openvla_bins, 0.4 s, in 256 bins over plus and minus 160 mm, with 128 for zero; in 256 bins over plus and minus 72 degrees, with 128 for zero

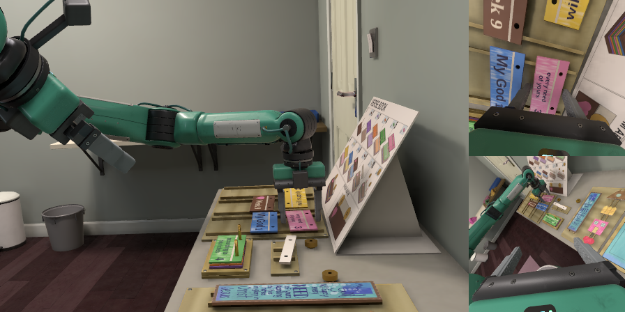R -169 -23 570, 38 44 82, 66 49 -57, 110. L 149 137 1042, 7 98 19, 100 -6 -4, 67. Camera 354, -6 -98 -18

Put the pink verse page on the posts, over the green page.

128 128 128 128 128 128 255 128 128 128 128 128 129 129
